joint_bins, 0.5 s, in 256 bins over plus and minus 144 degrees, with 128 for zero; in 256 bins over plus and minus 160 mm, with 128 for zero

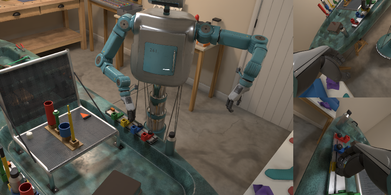R joints 8 30 -42 111 17 -58 16, 360 -108 33, 0 0 -100, 83 55 0, 23, tips 14 27 124, 24 65 125, 7 65 126. L joints 54 88 -58 104 96 -68 -26, 363 459 247, -24 20 -95, -73 61 31, 40, tips 15 -19 124, 24 -74 125, 6 -74 126. Torso joints 467. Base. Camera 1637 217 1066, -82 -15 -55, -22 97 6

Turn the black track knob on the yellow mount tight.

150 133 112 112 178 129 67 76 128 125 128 128 130 128 128 130 128 128 128 128 128 128 128 128 106 128 128 128 128 128 128 128 128 128 128 128 128 128
